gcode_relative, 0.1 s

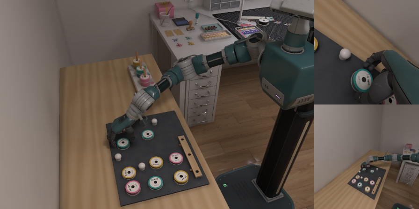R 702 -147 34, 1 0 -100, 99 -10 1, 62, tips 15 8 124, 24 85 125, 6 86 126, -10 40 66, -21 39 60. Base. Camera 825 700 948, -25 -72 -64, -94 34 -3

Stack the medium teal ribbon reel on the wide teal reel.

G91 G1 X0.1 Y-0.8 Z-0.7 A0.0 B0.0 C0.0 S62.8
